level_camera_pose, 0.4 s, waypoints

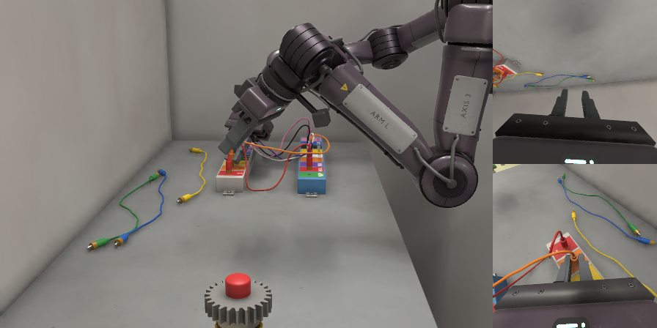R -37 375 1346, -42 69 -58, -81 0 59, 13. L -29 239 950, -58 77 28, -44 0 -90, 27. Base. Camera 437, 0 28 96, 100 1 0
R491594586458569442419500559013 L493560487442577528456500410027 B500500500

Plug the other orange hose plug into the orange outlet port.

R491596587462570440416501554000
